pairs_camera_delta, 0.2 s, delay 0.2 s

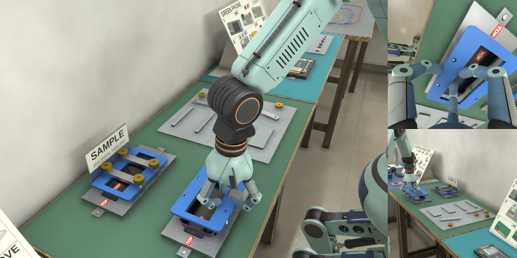R 69 159 682, 0 83 56, -88 -27 39, 30, tips 0 -29 132, 16 12 131, -17 12 131. Base. Camera 554, -2 -83 -56

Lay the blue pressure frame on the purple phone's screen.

position x=+0 y=+5 z=+4 rotation rx=+0.0 ry=+0.0 rz=+0.1 grip=-15 thumb thumb_x=+0 thumb_y=+7 thumb_z=-3 index index_x=-4 index_y=-5 index_z=-3 middle middle_x=+4 middle_y=-5 middle_z=-3 | base forward=+0 left=+0 turn_left=+0.0
